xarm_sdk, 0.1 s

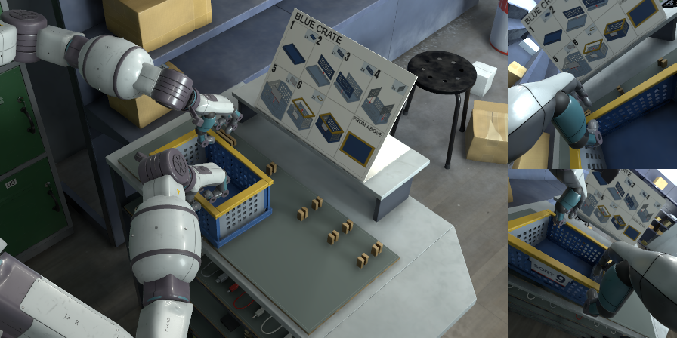R 622 -74 139, 3 3 -100, 99 16 4, 20, tips 24 30 133, 25 87 135, 9 54 92. L 766 123 141, 3 4 -100, -99 -16 -3, 20, tips 24 -29 134, 25 -86 135, 9 -54 93. Base. Camera 150 -1083 1361, 37 61 -70, 86 -52 0
right.set_servo_cartesian([622.2, -74.4, 138.9, 178.0, -1.6, 99.4])
right.set_gripper_position(145)
right.move_thumb(23.9, 29.8, 133.3)
right.move_index(25.1, 87.0, 135.1)
right.move_middle(8.6, 54.0, 92.4)
left.set_servo_cartesian([765.8, 122.5, 141.4, -178.1, 1.8, -80.5])
left.set_gripper_position(145)
left.move_thumb(24.3, -29.5, 133.6)
left.move_index(25.2, -86.4, 135.2)
left.move_middle(8.7, -53.9, 93.1)
base.move(0.0, 0.0, 0.0)

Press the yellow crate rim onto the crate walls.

right.set_servo_cartesian([616.5, -75.3, 174.5, 178.1, -1.5, 99.4])
right.set_gripper_position(151)
right.move_thumb(23.9, 29.8, 134.0)
right.move_index(25.2, 86.9, 135.2)
right.move_middle(8.6, 54.0, 92.5)
left.set_servo_cartesian([760.6, 121.6, 177.0, -178.1, 1.8, -80.6])
left.set_gripper_position(147)
left.move_thumb(24.4, -30.1, 133.8)
left.move_index(25.8, -86.6, 135.3)
left.move_middle(8.7, -54.0, 92.4)
base.move(0.0, 0.1, 0.0)
